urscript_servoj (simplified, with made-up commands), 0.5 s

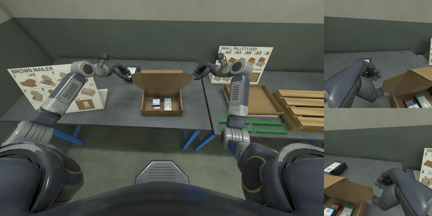R joints 30 42 -20 80 49 -78 16, 618 -202 201, 6 64 -76, 100 -8 1, 27, tips 15 27 124, 21 69 125, 4 69 125, -12 69 122, -27 71 109. L joints 56 65 -74 81 80 -50 32, 617 201 201, 7 -64 -77, -100 -9 -2, 25, tips 15 -27 124, 21 -67 125, 4 -68 125, -13 -69 122, -28 -71 109. Torso joints 580. Base. Head 0 57. Camera 103 0 647, 54 0 -84, 0 -100 0
right: servoj([0.5246, 0.7333, -0.3425, 1.3961, 0.8596, -1.3575, 0.2806])
right: rq_move(183)
right: set_thumb([0.015, 0.027, 0.124])
right: set_index([0.021, 0.069, 0.125])
right: set_middle([0.004, 0.069, 0.125])
right: set_ring([-0.012, 0.069, 0.122])
right: set_little([-0.027, 0.071, 0.109])
left: servoj([0.9805, 1.1289, -1.2903, 1.4091, 1.3877, -0.8672, 0.5549])
left: rq_move(189)
left: set_thumb([0.015, -0.027, 0.124])
left: set_index([0.021, -0.067, 0.125])
left: set_middle([0.004, -0.068, 0.125])
left: set_ring([-0.013, -0.069, 0.122])
left: set_little([-0.028, -0.071, 0.109])
set_torso([0.580])
set_base([0.000, 0.000, 0.0000])
set_head([-0.0010, 0.9996])

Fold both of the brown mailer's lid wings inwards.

right: servoj([0.4456, 0.7088, -0.3746, 1.4509, 0.7841, -1.3190, 0.3979])
right: rq_move(217)
right: set_thumb([0.016, 0.033, 0.123])
right: set_index([0.021, 0.064, 0.125])
right: set_middle([0.004, 0.064, 0.124])
right: set_ring([-0.013, 0.065, 0.122])
right: set_little([-0.027, 0.068, 0.109])
left: servoj([0.9049, 1.1426, -1.3316, 1.4549, 1.2766, -0.8259, 0.7335])
left: rq_move(219)
left: set_thumb([0.016, -0.034, 0.123])
left: set_index([0.021, -0.064, 0.124])
left: set_middle([0.004, -0.065, 0.125])
left: set_ring([-0.013, -0.066, 0.122])
left: set_little([-0.028, -0.068, 0.109])
set_base([0.000, 0.000, 0.0001])
